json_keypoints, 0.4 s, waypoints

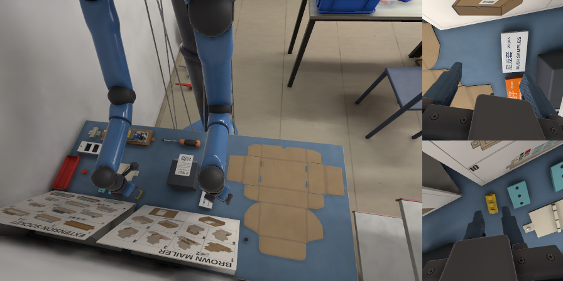R 545 30 59, 0 0 -100, 7 -100 0, 30. L 388 360 107, 0 0 -100, 0 -100 0, 94. Base. Camera 504 496 921, -34 -30 -89, -50 86 -10
{"right": {"points": [544.9, 30.3, 179.1, 542.9, 55.0, 59.1, 546.5, 5.2, 59.1]}, "left": {"points": [387.8, 359.8, 226.7, 387.8, 302.8, 106.7, 387.8, 416.8, 106.7]}, "base": [0.0, 0.0, 0.000]}

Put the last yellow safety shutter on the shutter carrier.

{"right": {"points": [546.1, 31.5, 137.9, 544.3, 56.3, 17.8, 548.4, 6.5, 17.9]}, "left": {"points": [387.6, 359.7, 226.9, 387.6, 302.7, 106.9, 387.6, 416.7, 106.9]}, "base": [0.0, -0.1, 0.000]}
